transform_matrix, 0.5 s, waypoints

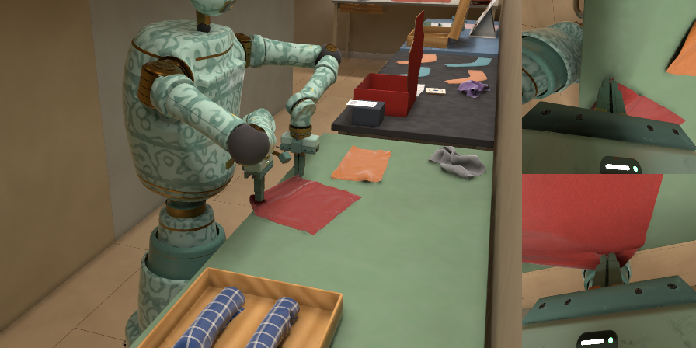R 278 -83 830, 0 1 -100, 0 -100 -1, 2. L 329 140 824, 0 0 -100, 100 -3 0, 2. Base. Camera 805 -1503 1512, -32 87 -38, 94 34 0
right matrix: 1.000 0.000 0.002 0.278 0.000 -1.000 0.008 -0.083 0.002 -0.008 -1.000 0.830; gripper: 0.002
left matrix: 0.026 1.000 0.000 0.329 1.000 -0.026 -0.005 0.140 -0.005 0.000 -1.000 0.824; gripper: 0.002
base: 0.000 0.000 0.000

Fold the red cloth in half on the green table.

right matrix: 1.000 0.004 0.006 0.278 0.004 -1.000 -0.005 -0.082 0.006 0.005 -1.000 0.838; gripper: 0.043
left matrix: 0.023 1.000 0.001 0.322 1.000 -0.023 0.004 0.140 0.004 0.001 -1.000 0.833; gripper: 0.028
